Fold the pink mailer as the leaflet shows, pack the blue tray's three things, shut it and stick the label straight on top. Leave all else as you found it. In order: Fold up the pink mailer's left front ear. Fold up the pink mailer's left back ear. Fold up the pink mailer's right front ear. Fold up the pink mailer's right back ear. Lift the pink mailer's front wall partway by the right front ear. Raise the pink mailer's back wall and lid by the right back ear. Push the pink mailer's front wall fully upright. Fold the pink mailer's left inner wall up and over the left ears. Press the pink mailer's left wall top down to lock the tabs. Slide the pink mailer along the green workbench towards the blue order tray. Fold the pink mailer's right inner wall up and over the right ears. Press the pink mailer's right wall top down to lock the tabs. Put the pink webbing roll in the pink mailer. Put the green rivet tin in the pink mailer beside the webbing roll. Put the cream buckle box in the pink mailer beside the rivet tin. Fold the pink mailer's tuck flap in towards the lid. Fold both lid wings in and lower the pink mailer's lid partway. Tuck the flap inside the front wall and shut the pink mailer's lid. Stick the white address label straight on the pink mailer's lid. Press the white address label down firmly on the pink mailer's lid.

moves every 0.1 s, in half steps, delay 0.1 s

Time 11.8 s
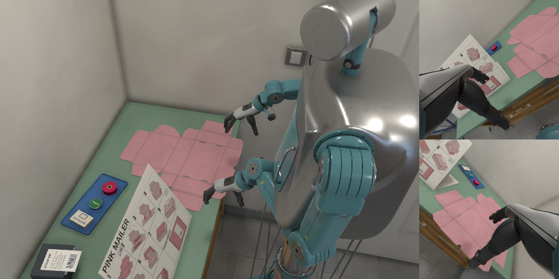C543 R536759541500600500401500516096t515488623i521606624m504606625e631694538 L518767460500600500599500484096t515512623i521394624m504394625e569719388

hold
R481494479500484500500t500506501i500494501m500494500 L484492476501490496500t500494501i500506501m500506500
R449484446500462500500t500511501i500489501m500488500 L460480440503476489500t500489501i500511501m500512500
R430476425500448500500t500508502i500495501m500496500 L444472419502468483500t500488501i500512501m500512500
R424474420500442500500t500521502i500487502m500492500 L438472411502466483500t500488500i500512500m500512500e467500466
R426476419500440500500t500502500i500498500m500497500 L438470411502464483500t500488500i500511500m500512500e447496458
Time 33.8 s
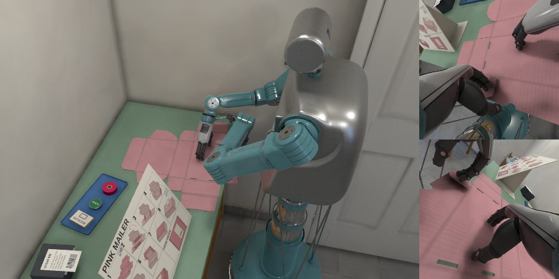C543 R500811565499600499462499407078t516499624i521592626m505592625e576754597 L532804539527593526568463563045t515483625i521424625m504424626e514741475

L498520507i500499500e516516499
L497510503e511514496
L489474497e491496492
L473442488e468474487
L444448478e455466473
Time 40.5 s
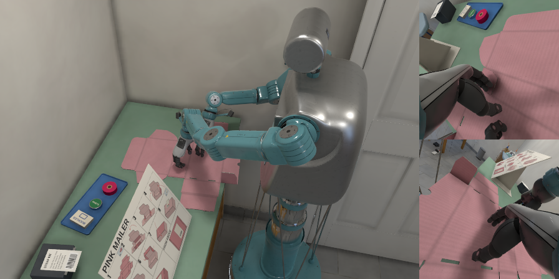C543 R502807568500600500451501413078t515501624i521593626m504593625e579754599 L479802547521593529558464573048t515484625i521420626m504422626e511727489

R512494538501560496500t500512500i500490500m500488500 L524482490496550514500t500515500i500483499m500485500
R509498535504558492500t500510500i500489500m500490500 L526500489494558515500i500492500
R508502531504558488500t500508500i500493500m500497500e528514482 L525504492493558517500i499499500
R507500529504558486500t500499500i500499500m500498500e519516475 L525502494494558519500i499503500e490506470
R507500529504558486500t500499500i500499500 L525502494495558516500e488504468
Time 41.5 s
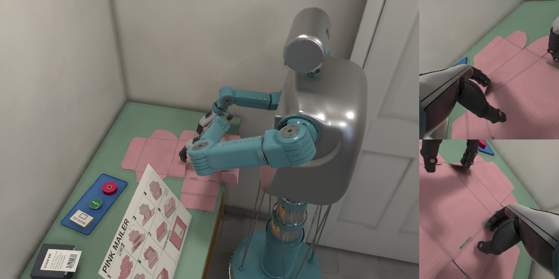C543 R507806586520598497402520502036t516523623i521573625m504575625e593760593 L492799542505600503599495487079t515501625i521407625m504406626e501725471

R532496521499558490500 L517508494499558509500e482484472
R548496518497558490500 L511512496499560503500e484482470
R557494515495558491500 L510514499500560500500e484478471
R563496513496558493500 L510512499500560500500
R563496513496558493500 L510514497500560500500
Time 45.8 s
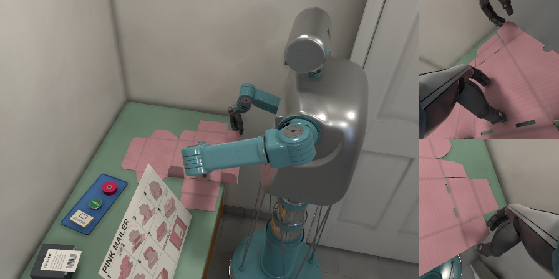C543 R537797586514593467465536587047t515517624i520580626m504577625e609764577 L499811541499600501513501401081t515501624i521406625m504403625e495718461

R492484450495490497500e487502498 Lm499489500
R495492445495490497500e487504485 Lm499490501
R495498445495492497500i500500501e487504487 Lm499491501
R491504446497492499500i500503501e487502498 Lm499492501
R490512449497492499500i499507501e489500499 Lt502493501m500493501
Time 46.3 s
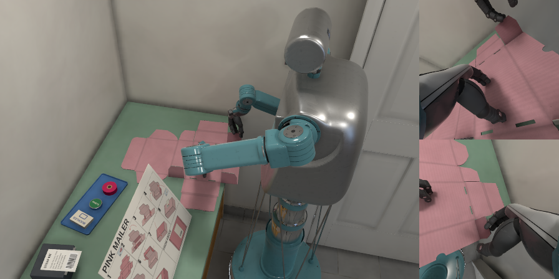C543 R536792572516593467459537583041t515517624i522569624m504577625e605764577 L499811541499600501513501401082t515501624i521406625m504402625e495718461

R491522453497494499500i499507501e495502491 Lt501494501i500502501m500498501
R491530459498494501500i499508501m501499501e498502492 Lt501491501i500505501m500502500
R493536466500494500500i499509501e499500504 Lt501486501i500508501m500504500
R494538477499494498500i499510501e499498511 Lt501482501i500509500m500505500
R497538484499496498500i499511501e504498505
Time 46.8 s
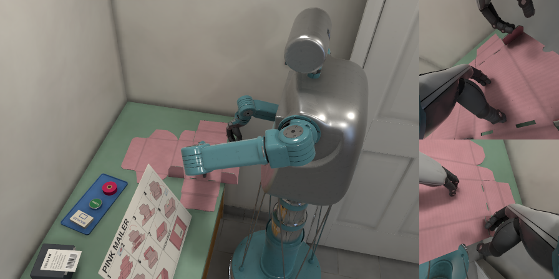C543 R534797561518593468454537581041t515517624i521570625m504576625e604765577 L499811541500600501513501401081t515502624i521408626m504403625e495717462

R498536492500498500500i500512501 Lt501483501i500507501
R498530494498496501500i500506500 Lt501485501i500505501m500503501
R499522496 Lt501489501i500503501
R497518499500498500500i500501500 Lt501492501i500501500m500501501
R493494504i500499500
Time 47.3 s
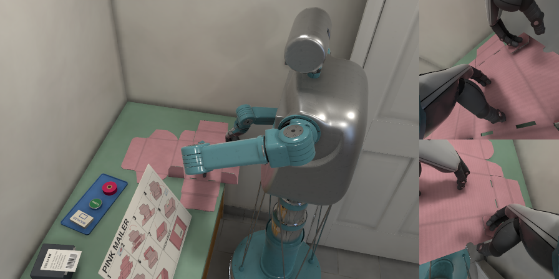C543 R534805558519593468451537579047t515517624i520581625m505576626e605764577 L499811542500600501513501401079t514501624i521409626m504404625e495717462

R487456511i501500501
R465442528i501499501 Lt501493501
R442464547i501497500
R425488560499502498500i500497500 Lt501494500i501500500
R423496567499504498500i500497499
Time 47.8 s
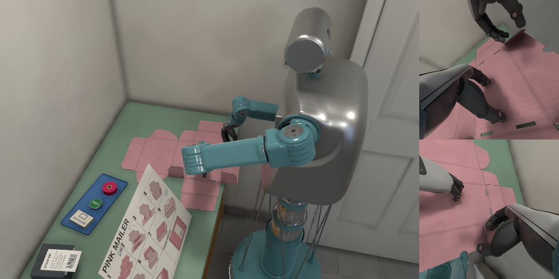C543 R527797563519593468451537579046t515517624i521580626m505576626e597764579 L499811542500600501513501401079t514501624i521410626m504404625e495717462

R429502572500508500500e442486529 Lt501495501i500499500m500500501
R434508576501512502500i500499500e451484531 Lt501496501
R438510579501514502500 Li500498500
R437510577501516502500 Lt501497500
R437510577500516500500
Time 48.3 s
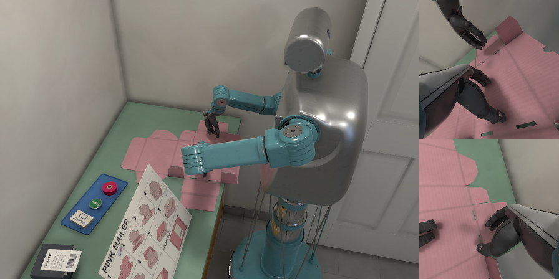C543 R509798582517593466458538582045t515517624i521577626m505576626e582760585 L499811542500600501513501401079t514501624i521410626m504404625e495717462

R437512577500514500500 Lt501498500
R432516569501512502500 Li500497500
R421524549503508501500e432460516
R434522530503504501500e442460517
R467512515e472478511 Lm500499500
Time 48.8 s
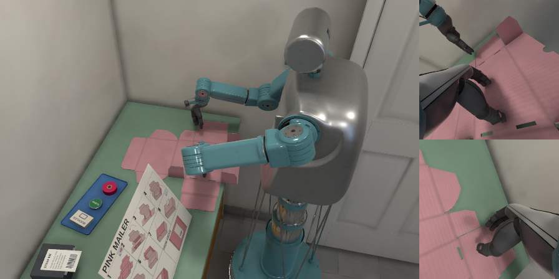C543 R490802599514592464467538586045t515517624i521577626m505576626e565752590 L499811542500600502513502401079t514501624i521410626m504404625e495718461

hold
R498502501
hold
R497516497 Lt501499501
R498538492
